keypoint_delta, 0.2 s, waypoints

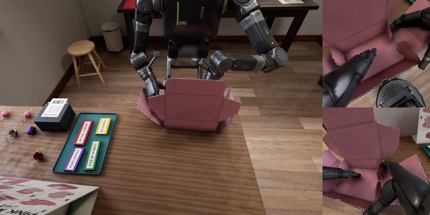R 12 602 600, 71 69 -12, -18 2 -98, 96, tips 15 -28 114, 21 120 115, 4 119 117, -12 122 112, -28 118 91. L 134 632 630, -28 85 46, 20 -41 89, 30, tips 55 -104 75, 27 -144 97, 4 -154 102, -17 -145 97, -40 -122 86. Base. Camera 1454, -3 74 67, 100 4 0

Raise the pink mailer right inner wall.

R501511507499509486499489486t500500500i500500500m497499501r500500500l500500500 L501518496500492504506486535i500501499m495515513r496501501l500500499 B500500500
